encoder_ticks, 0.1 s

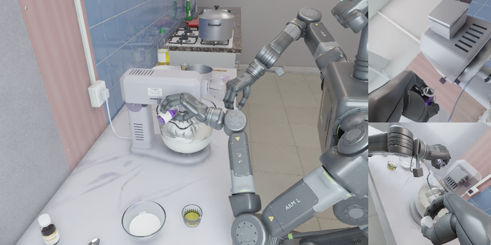R joints 146 63 -137 141 -109 34 -134, 375 -144 177, 11 13 -98, 73 66 17, 18, tips 15 30 124, 24 62 125, 7 63 125, -10 43 56, -22 42 51. L joints 43 17 -46 122 -34 -66 38, 565 64 239, 88 12 -46, -47 23 -85, 17, tips 18 -28 124, 16 -59 125, 4 -61 126, -12 -62 121, -27 -55 109. Torso joints 227. Camera 264 775 666, 28 -81 -52, -95 -32 -1
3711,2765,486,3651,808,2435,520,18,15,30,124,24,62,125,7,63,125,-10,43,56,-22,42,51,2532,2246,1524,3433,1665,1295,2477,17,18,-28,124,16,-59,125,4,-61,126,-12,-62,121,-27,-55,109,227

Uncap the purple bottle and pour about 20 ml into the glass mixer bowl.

3709,2763,488,3653,803,2435,526,2,18,52,116,21,50,121,6,51,120,-11,42,56,-22,41,51,2532,2247,1525,3434,1666,1295,2477,2,20,-64,109,19,-38,117,4,-51,122,-12,-59,121,-27,-55,109,227
